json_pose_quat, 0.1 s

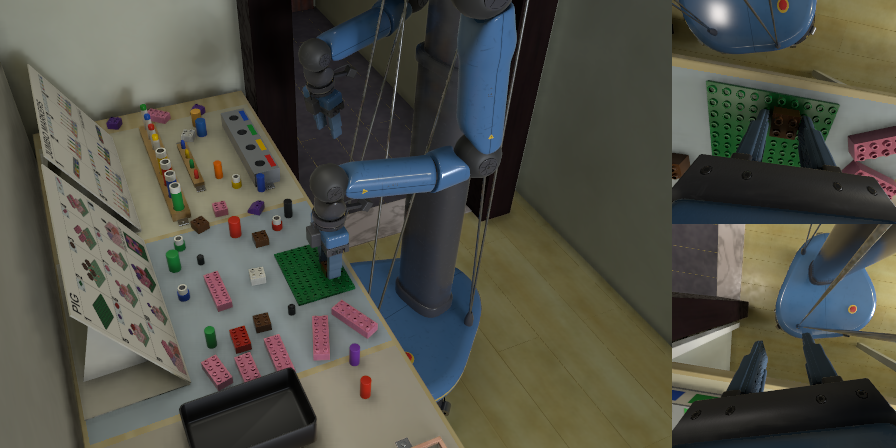R 75 -216 88, -19 -1 -98, -9 100 0, 46. L 336 127 26, 0 0 -100, 27 96 0, 39. Base. Camera 957 942 1056, -46 -59 -67, -79 61 0
{"right": {"position": [0.075, -0.216, 0.088], "rotation": [0.096, 0.043, -0.994, 0.003], "gripper": 0.046}, "left": {"position": [0.336, 0.127, 0.026], "rotation": [0.000, -0.134, -0.991, -0.001], "gripper": 0.039}, "base": [0.000, 0.000, 0.000]}

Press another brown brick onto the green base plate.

{"left": {"position": [0.339, 0.127, 0.048], "gripper": 0.045}}
